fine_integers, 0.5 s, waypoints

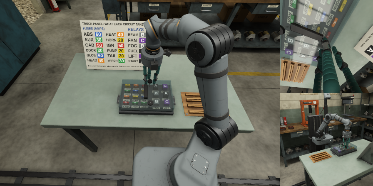R 512 130 90, 0 0 -100, 38 92 0, 37. Base. Head 2 54. Camera 13 171 646, 59 2 -81, 3 -100 0
51201,12985,8991,6124,30813,-16,3719,0,0,0,302,9366

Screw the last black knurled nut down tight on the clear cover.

51203,12962,8650,6222,30784,-8,2118,-1,-2,-1,281,9365
